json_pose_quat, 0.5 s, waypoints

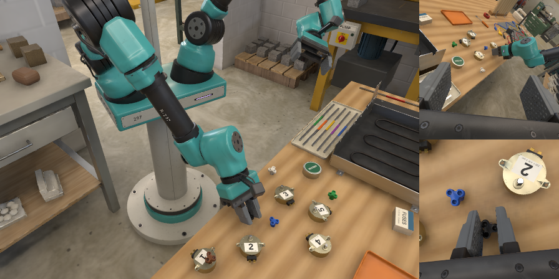R 742 -92 826, 57 7 -82, 11 -99 0, 21. L 510 293 1043, 73 -66 -20, -56 -73 39, 94. Camera 1074 -411 1444, -66 40 -64, 52 85 0
{"right": {"position": [0.742, -0.092, 0.826], "rotation": [0.019, -0.952, -0.052, -0.301], "gripper": 0.021}, "left": {"position": [0.510, 0.293, 1.043], "rotation": [0.342, 0.763, -0.127, 0.534], "gripper": 0.094}}

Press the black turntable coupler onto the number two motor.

{"right": {"position": [0.742, -0.092, 0.872], "gripper": 0.000}}
